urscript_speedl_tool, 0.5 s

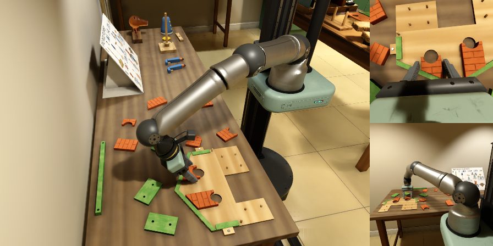R 17 668 564, 52 85 11, 20 0 -98, 62. Base. Camera 690, 0 63 77, 100 0 0

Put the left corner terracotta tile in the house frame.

speedl(in_tool([0.010, 0.000, -0.017, 0.00, 0.00, 0.00]), a=5)
rq_move(120)
set_base([0.000, 0.000, 0.000])
